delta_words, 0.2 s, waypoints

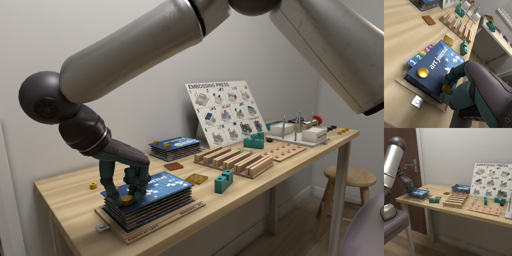R -137 232 447, 0 100 0, 69 0 72, 18, tips 16 30 124, 24 63 126, 6 63 125, -10 43 56, -22 42 51. Base. Camera 298, -1 21 98, 100 3 0

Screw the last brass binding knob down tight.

R right 0 tipaway 0 close 15t502507498i499496499m500497499r500499500l501499501 B500500500
